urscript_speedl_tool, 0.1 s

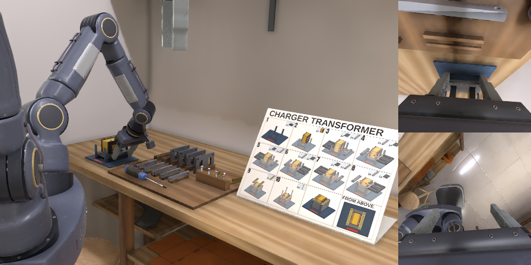R -39 12 614, 0 100 0, 20 0 -98, 110. L -276 453 1416, -42 82 39, -67 0 -74, 63. Base. Camera 493, 1 25 97, 100 -3 0

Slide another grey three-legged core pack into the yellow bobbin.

speedl(in_tool([0.000, 0.000, 0.000, 0.00, 0.00, 0.00]), a=5) # right
rq_move(0) # right
speedl(in_tool([0.000, 0.000, 0.000, 0.00, 0.00, 0.00]), a=5) # left
rq_move(116) # left
set_base([0.000, 0.000, 0.00])
